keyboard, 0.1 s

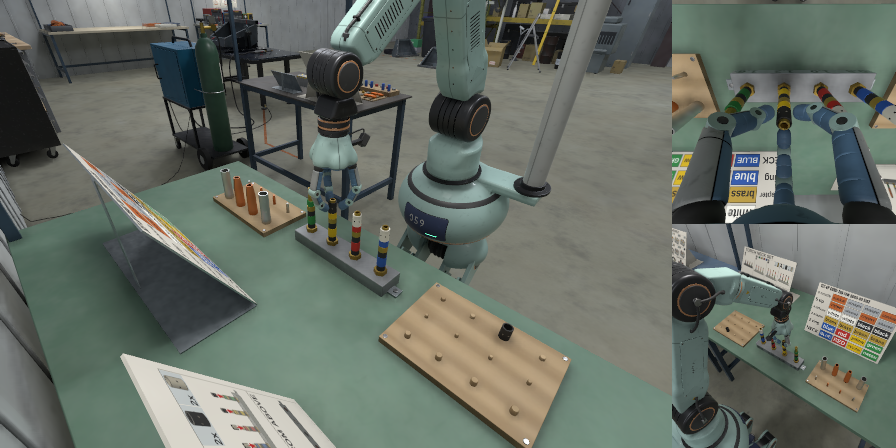R -2 358 613, -1 100 -1, 26 -1 -97, 26, tips 0 -22 147, 18 10 146, -18 10 146. Base. Camera 496, 1 56 83, 100 -2 0

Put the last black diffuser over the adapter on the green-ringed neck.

> r5
